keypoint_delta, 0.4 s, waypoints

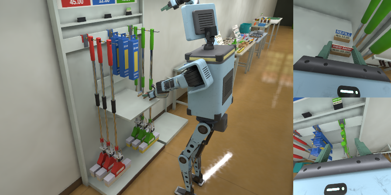R 151 158 1873, -74 50 45, 52 1 85, 76. L -6 923 1835, -76 36 55, 58 -1 81, 61. Base. Camera 961, 0 46 89, 100 0 0

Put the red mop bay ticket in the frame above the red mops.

R500512495503500505497500496 L500493500498500496503500504 B500500500
